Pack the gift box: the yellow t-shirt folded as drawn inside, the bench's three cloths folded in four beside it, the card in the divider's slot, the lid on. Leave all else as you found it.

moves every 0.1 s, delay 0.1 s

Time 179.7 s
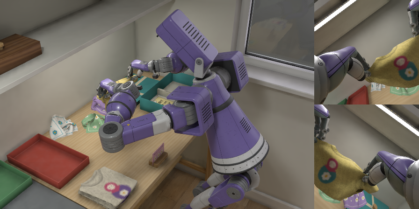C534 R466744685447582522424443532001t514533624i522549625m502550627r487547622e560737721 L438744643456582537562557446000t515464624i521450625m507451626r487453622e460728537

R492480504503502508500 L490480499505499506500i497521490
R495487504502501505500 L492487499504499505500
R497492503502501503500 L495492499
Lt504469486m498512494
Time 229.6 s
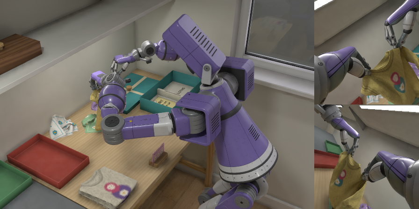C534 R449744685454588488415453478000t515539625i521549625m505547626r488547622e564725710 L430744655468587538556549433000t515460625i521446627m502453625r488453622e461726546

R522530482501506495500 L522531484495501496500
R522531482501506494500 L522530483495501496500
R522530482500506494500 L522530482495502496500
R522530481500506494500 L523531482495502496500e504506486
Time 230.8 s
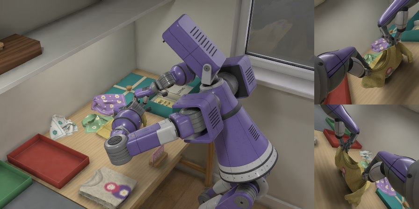C534 R478782663475597500403475501000t515539625i521550625m505547626r488547622e574741710 L460782633485597520556525421000t515460625i521447627m502453625r488453622e466738529

R524529482500505492500e499517494 L525529483494503496500
R524528482500505493500e499516493 L525529483494503496500
R524529483500505493500e500516494 L525529484494503495500
R525529483499504492500 L525528484494503496500
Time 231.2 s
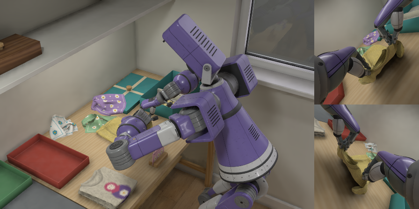C534 R489794655485599501402485509000t515539625i521550626m505547626r488547622e574748707 L471794626491599512554515417000t515460625i521447627m502453625r488453622e469741526

R525528483499504492500 L525528484494503496500
R524525484499504493500 L524525485494503496500
R522522486499503495500 L523522487495502497500
R517517489500502496500 L518517490496501498500e501505500
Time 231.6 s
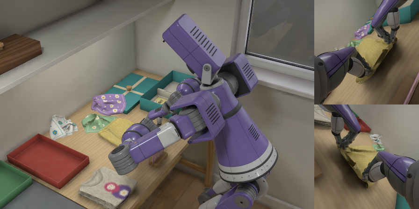C534 R500805648495600500401495515000t515539625i521550626m505547626r488547622e575755704 L481806619497600504551505414000t515460625i521447627m502453625r488453622e471746525

R513512492500502497500 L513512492497501498500
R506506495 L506506496
hold
R500500500 L500500500
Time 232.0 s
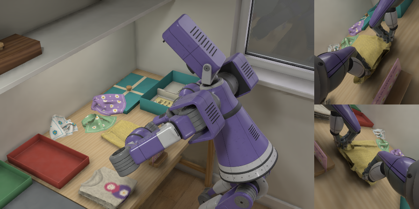C534 R506811645499600500402499518000t515539625i521550626m505547626r488547622e576759702 L487811616500600500550500413000t515460625i521447627m502453625r488453622e472747525

hold
hold
R501502499 L501502499
R503505499 L502504498
R504507497 L504507497
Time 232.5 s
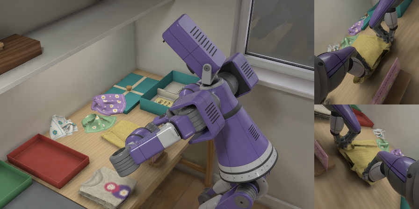C534 R506811644499600500402500518000t515539625i521550626m505547626r488547622e576759702 L487812615500600500550500413000t515460625i521447627m502453625r488453622e472748525

R505509497 L506509497
R505508497 L505508498
R504505498e500500500 L503505498
R501502499
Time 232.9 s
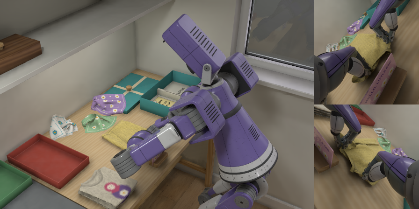C534 R508814643500600500402500518000t515539625i521550626m505547626r488547622e577761701 L489814614500600500550500413000t515460625i521447627m502453625r488453622e473750524

R500501500
hold
L500501500
Rt504535482i498480490m500490494 Lr500499500
Rt503523489i499489495m499498497r499507501 Lt503477489i499514494m502502497r499492501
Rt501501497i500509500m499511500r499516501 Lt501500498i500496499m501487501r499487501
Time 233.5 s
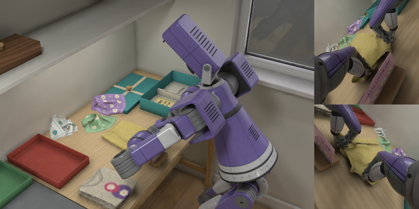C534 R508815643499600500402499518000t515539625i521550626m505548626r488547622e577761701 L489815614500600500550500413000t515460625i521447627m502453625r488453622e473750524

Rt499483500i500519500m499520500r500523500 Lt500517500i499484500m501482501r500478500
Rt500479500i499519500m500519500r500517500 Lt500521500i498483500m501479501r501484500
Ri500515500m500513500r501508499 Lt500520500i499483498m502481499r501492499
Rt500493500i500506499m500508500r501505499 Lt500508500i500493499m501491500r500494499
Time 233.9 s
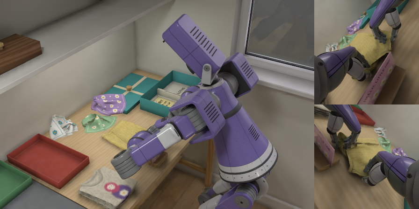C534 R508815643500600500402500518023t515528624i521567626m504565625r487568622e577761701 L489815614500600500550500413023t515472625i521433627m503435626r487433622e473750524

Rt500499500 Lt500501500i500499499m500496500
hold
hold
hold
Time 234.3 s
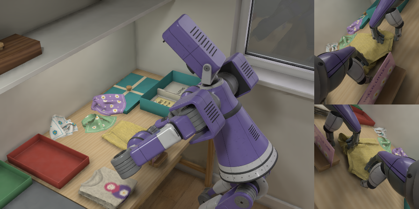C534 R508815643500600500402500518037t515521624i521572625m504572625r488573621e577761701 L489815614500600500550500413038t515480624i521427625m504426625r488428621e473750524

Lm500501500
hold
L501500499
R501500499 Lm500501500
R502499499 L502500499
R502499498 L502499499
R501499499
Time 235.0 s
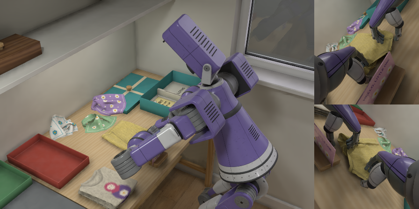C534 R508815643500600500402500518037t515521624i521573625m504573625r488573621e577761701 L490815614500600500550500413036t515479624i521428625m504428625r487427621e473750524

R501498499 L501498499
R500496500 L500496500
R499494501500499500500 L499493501500501500500
R498487503500497500500 L497487502500502500500
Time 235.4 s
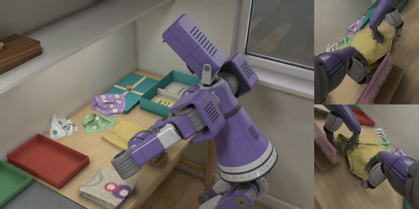C534 R509813643499600500402500517037t515521624i521573625m504573625r488573621e577761701 L490814614500600500549500413036t515479624i521428625m504428625r487427621e473750523

R497480506500496500500 L495480503500502500500
R495476508500495500500 L493477504500503500500
R493477510500494499500 L492478505500505500500
R491480513500491499500 L493479507500507500500
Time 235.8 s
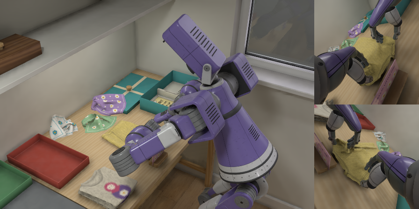C534 R507805645499600500401499511037t515521624i521573625m504573625r488573621e577756704 L488806615500600500546500411036t515479624i520428625m504428625r487427621e472746523

R489482517500488500500 L494481509500509500500
R486483523500487500500e508471513 L494482511500511500500e492484506
R483483527500487500500 L495483513500511500500e492484508
R480484532500487500500 L495484515500511500500
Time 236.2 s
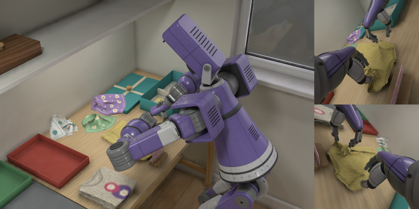C534 R503799652500600500400500497037t515521624i521573625m504573625r488573621e579747709 L486799618500600500535500406036t515479624i520428625m504428625r487427621e469740524

R478484535499487500500 L496485516500510500500
R478486536499488500500 L496487516500509500500
R479488534500489500500 L496489515500509500500
R482491529500492500500 L497491512500507500500
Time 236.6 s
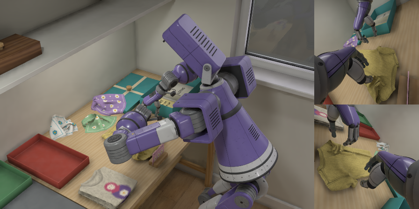C534 R493792667500600500403500477037t515521624i521573625m504573625r488573621e581737712 L484792625499600500520500402036t515479624i520428625m504428625r487427621e466735529

R487494522500494501500 L497494509500505500500
R494497511 L499497505
hold
R499500500500500500500
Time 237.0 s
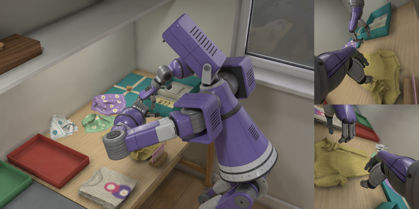C534 R489789675500600500405500470037t515521624i521573625m504573625r488573621e580734712 L483790629500600500513500401036t515479624i520428625m504428625r487427621e465733533

hold
hold
R494501502500497500500t500503500i500499500m500497500r500498500 L506501506500503500500t500498500i501502500m500502500r500502500
R487501505500494500500t500504500i500497500m500496500r500496500 L512502513500506500500t500495500i501504500m500504500r500504500
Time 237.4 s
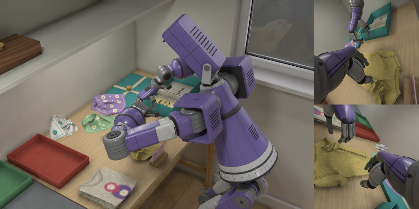C534 R488790675500600500405500469037t515521624i521573625m504573625r488573621e579734712 L483790629500600500513500401036t515479624i521428625m504428625r487427621e465733533

R478503509500490500500 L519504522500510500500i500504500m500504500r500504500
R473505512500487500500t499500500i500500501m501500500 L523507527500513500500i500501500m500501500r500503500
R472508512500486500500t500505499i500499500m500499500 L524509528500514500500t500490498i499505499m500503499e496505535
R473509511500486500500t500501500i500499500 L524511526500514500500t500499500i500501500m499500500e497504534
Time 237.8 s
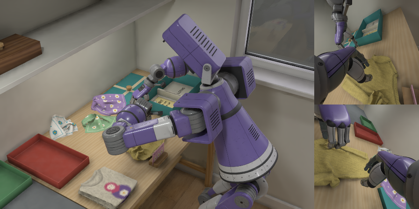C534 R479791679500600499411500455031t515524624i521571625m504569625r488569621e572735711 L491792638500600500498500400028t515474624i521431625m504431625r487432621e463736542

R476512509501486500500t500502500i500498500 L522513524501514500500t500493499i500504500m500502500
R478513507501486500500t500506499i500496499m500498499e471507488 L521515523501514500500t500504501i500499501m500500501
R478514506500486501500t500499500i500499500m500500501e471507485 L520515522500514499500
R480516506500486501500m500501500 L518516520500514500500
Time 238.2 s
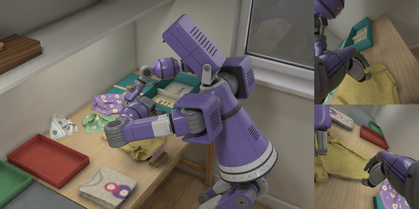C534 R469796682501600500422500438023t515529624i521567625m504567625r488569621e560738706 L500797648499600500477500403022t515470624i521434625m504433625r487432621e462738556

R483521505501486500500 L516520518501514500500
R485527503501486500500 L515524517500514500500
R488523502501489501500 L511520512500511500500
R493516501500492500500 L507513507501507500500
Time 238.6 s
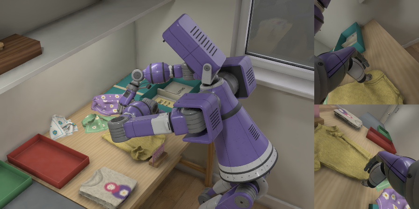C534 R462804684501600499434500425028t515526624i521568625m504569625r488569621e547743698 L506805655500600500460500408025t515473624i521433626m504433625r487432621e465741568

R497508501 L504507503501504500500
R499503500
hold
hold
R500502500 L500502500499500500500
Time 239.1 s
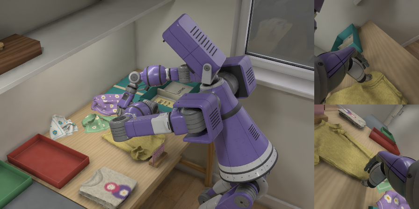C534 R461808684501600499440500420028t515525624i521568625m504569625r488569621e542745693 L508809657500600500454500411025t515473624i521433626m504433625r487432621e466743570

R500505500500501501500 L500504501
R500508499 L500507501498500501500
R500509499499502501500 L499509501497500502500
R500510498498502501500 L499510500
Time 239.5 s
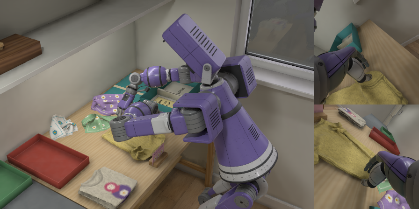C534 R461810684500600499439499421028t515525624i521568625m504569625r488569621e543746693 L508810657499600499454499411025t515473624i521433626m504433625r487432621e466743571

R500510499498502502500 L500510500497500501500
R500510498499502502500 L500510501497500501500
R501510499499502501500 L500509501497500502500
R500508499 L499508501
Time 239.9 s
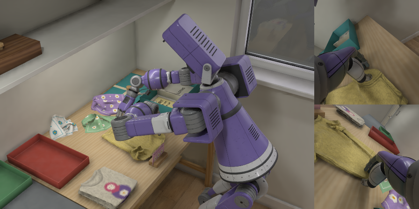C534 R460814683498600497437496423028t515525624i521568625m504569625r488569621e544749692 L508814657497600494454494411025t515473624i521433626m504433625r487432621e467745574

R500506499499501501500 L500505500499500501500
R500503499 L500502500
hold
Li501499500
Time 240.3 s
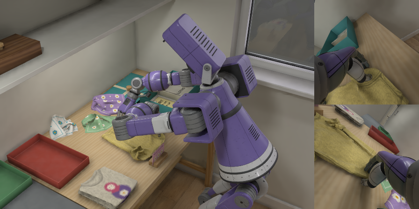C534 R460816683496600496436495424028t515525624i521568625m504568625r488569621e544750692 L508816657496600493454492412025t515473624i521433625m504433625r487432621e468745575

Rm500500501
Rt500502500i500498500m500498500r500498500 Lt500497500i500503500m500503500r500502500
R500502499t500504500i500496500m500496500r500496500 L499501498t500495500i500504500m500505500r500504500
R499502498500500499500i500496500m500495500r500496500 L499501497500500500500i500505500m500505500r500504500
R498502497501500499500t500504500i500496500r500496500 L498501497t500496500i500505500m500506500r500504500
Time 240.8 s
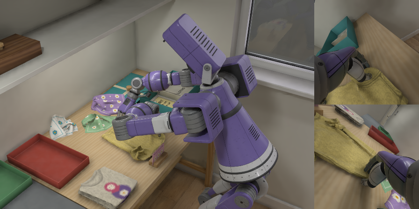C534 R460816683496600496435495424026t515526624i521566625m504567625r488567621e544750692 L508816657496600493454492412021t515471624i521435625m504435626r487434621e468745575

R498502497t500504500i500496500m500496500r500496500 L498501497501500499500t500496500i500505500m500505500r500504500
R498502498501500499500t500504500i500496500m500496500r500496500 Lt500496500i500505500m500506500r500504500
R498502498t500504500i500496500m500496500r500496500 L499501497t500496500i500505500m500506500r500504500
R498502498t500504500i500496500m500496501r500496500 L499501497501500500500t500496500i500505500m500506500r500504500
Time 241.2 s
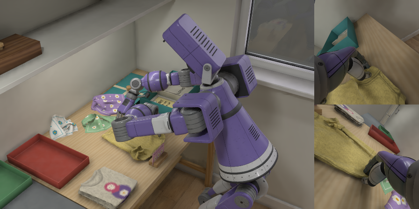C534 R459816681498600497435496424014t515531624i521560625m504560624r488561621e543750691 L507816656497600494454493411008t515466624i521442626m504443626r487440621e467746573

R499502498501500499500t500504500i500496500m500497501r500496500 L498501497t500495500i500506500m500506500r500504500
R499502498t500505500i500496500m500496501r500496500 L498501498501500499500t500495500i500506500m500506500r500505500
R499502498t500505500i500496500m500496500r500496500 L498501498t500494500i500507499m500506499r500505500
R499502499501499499500t500505500i500495500m500496500r500496500 Lt500493500i500508498r500505500
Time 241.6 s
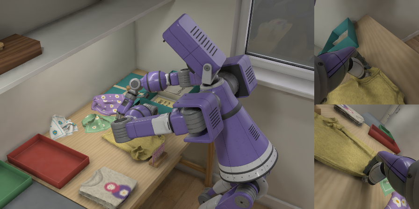C534 R459816681498600498435497424007t515534624i521556625m504556625r488557621e542750690 L507816655497600495454495411002t515463625i521445627m504448626r487444621e467746572

Rt500505500i500495500m500496501r500496500 Lt500490497i499508497r500507500
Rt500506500i500495500m500496501r500496500 Lt502477491i498515494m501509496
Rt500507500i500494499m500496501r500496500 Lt504466484i497521491m501512494
Ri500497499m500499500r500495500 Lt504463481i497523489m502513493
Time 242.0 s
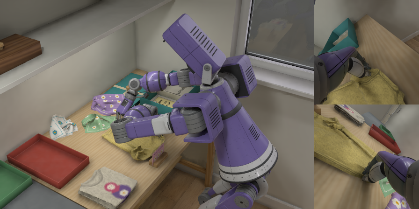C534 R458816680498600499436498423000t515537626i521552626m504551626r488551621e541749690 L507816655497600495454495411000t515462626i521447626m503450627r487452622e467746571

Rt502518493i499490496m500495497 Li497523489
Rt503531486i498483493m501491495 Lt504464482
Rt505539480i497479490m501489494
Rt505539481
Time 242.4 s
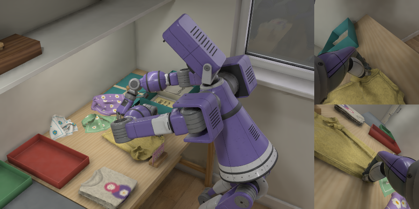C534 R458816680499600499436498423000t514537626i521549625m504550625r488547622e541749690 L507816655497600495454495411000t515461625i522448626m502452626r487453621e467746571

hold
hold
R500500500 L500499499e498497499
R500496499500501499500 L499495498501500500500e497495497
R499491498500502499500 L498490497502500499500e496494493
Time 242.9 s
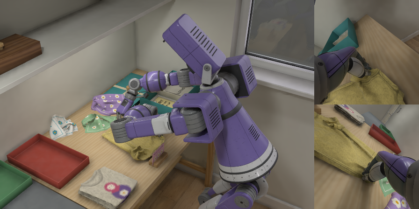C534 R458816680499600499436498423000t515538626i522550626m504549625r488547621e541749690 L507816655497600495454495411000t515461625i522448626m502452626r487453622e467745571

R498486497501502499500 L497486496503500498500e495493490
R498487496501502499500e502490506 L497486494503500498500
R497489495500503500500e501491505 L495487493504500498500
R496490494500503500500 L494489492505500498500
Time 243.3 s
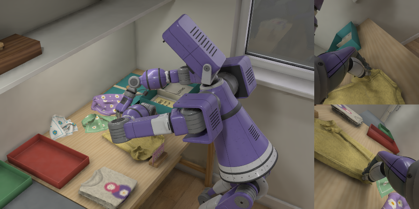C534 R458811679500600500433500426000t515539626i522550626m504548625r488547621e542747692 L505810653499600500454499411000t515461625i522448626m502452626r487453621e465743567

R495493492500503500500 L493491489505500497500
R494493491500503500500 L493492487506500497500
R493495490500504500500 L491493485506500497500
R494497490500503500500 L492496486505500497500
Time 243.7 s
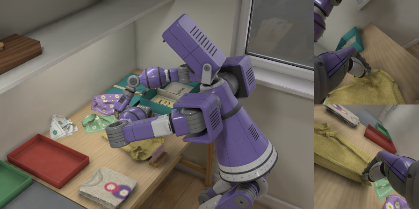C534 R455808676500600500430500429000t515539626i522550626m504548625r488547621e542745693 L503807648503600508454509412000t515461625i522448626m502452626r487453621e463741558

R496499492500502500500 L493498490504500497500
R497500496 L496500494
hold
hold
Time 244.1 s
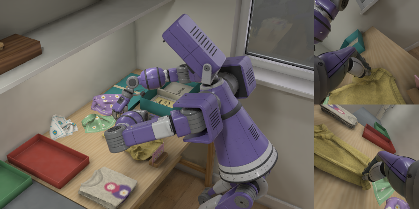C534 R454807673500600500428500431000t515539625i522550626m504548625r488547621e541744692 L500806645506599513455514412000t515461625i522448626m502452626r487453622e463741551

hold
hold
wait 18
R499500497500501500500 L498500497502500499500
R497501495500502500500 L496501493503500499500
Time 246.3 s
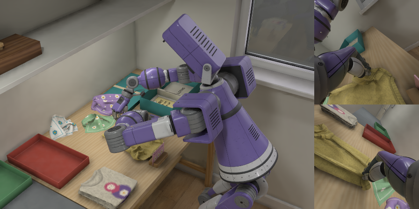C534 R454807673500600500428500431000t515539625i522550626m504548625r488547621e541744692 L500806645506599513454514412000t515461625i522448626m502452626r487453622e463741551

R495502492500503500500 L493503489505500497500
R494504491500504500500 L492506486507500496500
R494505491500504500500 L491507486507500496500
R495506491500504500500 L492508487507500497500
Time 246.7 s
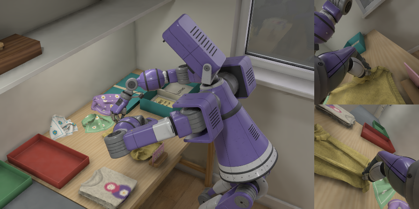C534 R452809670500600500425500434000t515539625i522550626m504548625r488547621e540745691 L497807640510597521455523413000t515461625i522448626m502452626r487453622e464742543

R495509492500504500500 L492510489507500497500
R496510493500503500500 L494512490506500497500
R497509496500502500500 L496511492504500498500
R498506498 L497508495503500499500
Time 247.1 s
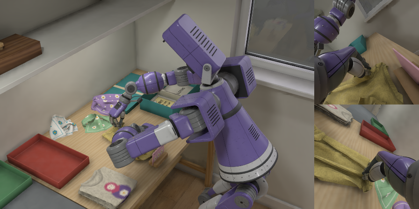C534 R450812667500600500422500438000t515539625i522550626m504548625r488547621e538746689 L495811636515595529457533416000t515461625i522448626m502452626r487453622e468746535

R499503499500501500500
hold
hold
hold
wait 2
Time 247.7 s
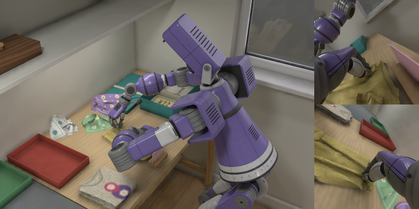C534 R449813666500600500421500439000t515539625i522550626m504548625r488547621e538747688 L494813635515594531457534417000t515461625i522448626m502452626r487453622e469749533

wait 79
Rt503530486i497484493m501495497r499503501 Lt504471486i497518492m503507495r500497500
Rt501511494i499499498m500507499r499507500 Lt502490495i499500499m502495499r500493500
Rt500492499i499513500m500514501r500517501 Lt500509499i499489499m501485499r499483501
Rt499486499i498516499m500518501r500514500 Lt499514500i499486500m501484500r500486500
Rt500483500i498516499m500514501r501508499 Lt500517500i498484499m501485499r501492499
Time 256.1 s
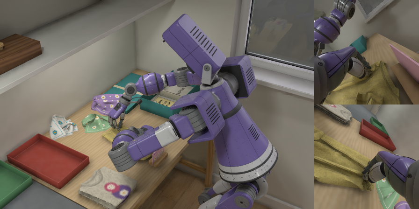C534 R449813666500600500421500439000t515540624i522554626m504554624r487555622e538747688 L494813635515594531457534417001t515460624i522444626m504445625r487445622e469749533

Rt500491500i499508500m500507500r500506499 Lt500509500i499492499m500493500r501494500
Rt500498500i500502500r500505500 Lt500502500i499499499m500498500r500495500
Li500502500
Ri500499500 Lm500501500
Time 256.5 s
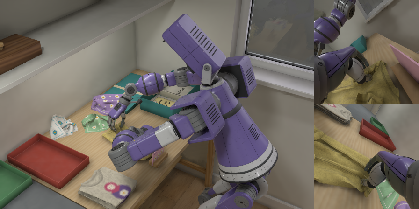C534 R449813666500600500421500439028t515525624i521569625m504568625r488566621e538747688 L494813635515594531457534417029t515475624i521431625m504432625r488434622e469749533

hold
R500501499 L499501499499500500500
R499502497 L499501498498500501500
R497502495 L498501497496500502500
R496502494500501500500 L498501497495500502500e494489505
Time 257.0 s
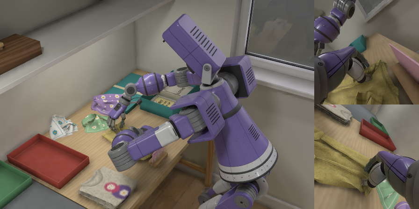C534 R449813666500600500421500439026t515526624i521568625m504568625r487568622e538747687 L494813635515594530457534416027t515474624i521433625m504432625r487432621e469748533

R496502494 L498502496495500502500
R496502494500501500500t500499500 L497502496495500503500
R496501494t500503500i500498500m500499500r500495500 L497501496494500503500
R497501495500501500500t501508498i500496499m500498499 L498500497494500503500
